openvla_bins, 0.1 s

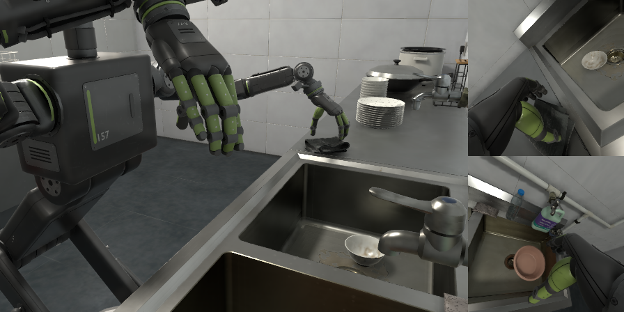R -36 -32 480, 1 93 36, 61 27 -74, 96, tips 15 -12 123, 21 106 124, 4 106 125, -13 107 122, -28 104 102. L 315 -73 1258, 0 93 36, -85 -19 49, 82, tips 15 3 124, 21 -94 126, 4 -95 125, -12 -96 122, -28 -95 107. Camera 1248, -1 -93 -35

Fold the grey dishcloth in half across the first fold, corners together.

128 128 128 128 128 128 255 128 128 128 128 128 128 128 128 128 128 128 128 128 128 128 128 129 128 130 136 133 169 128 125 128 128 131 128 128 132 128 128 132 128 128 132 129
